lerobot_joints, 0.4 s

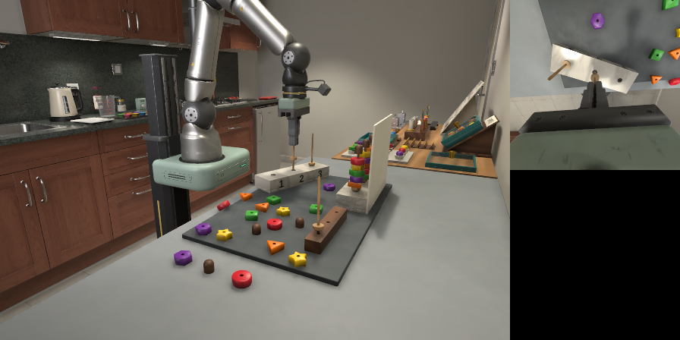R joints -9 7 -17 124 3 50 -8, 415 -49 133, -1 0 -100, -3 -100 0, 4. Torso joints 502. Base. Camera 761 -892 314, -47 84 -28, 87 49 -2
{"j1.pos": -8.8, "j2.pos": 7.4, "j3.pos": -17.4, "j4.pos": 123.9, "j5.pos": 2.9, "j6.pos": 49.6, "j7.pos": -8.5, "grip.pos": 4, "t1.pos": 501.6, "forward.pos": 0.0, "left.pos": 0.0, "turn_left.pos": 0.0}

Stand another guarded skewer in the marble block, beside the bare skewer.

{"j1.pos": -8.7, "j2.pos": 7.8, "j3.pos": -17.3, "j4.pos": 124.2, "j5.pos": 3.0, "j6.pos": 49.0, "j7.pos": -8.7, "grip.pos": 0, "t1.pos": 501.6, "forward.pos": 0.0, "left.pos": 0.0, "turn_left.pos": 0.0}
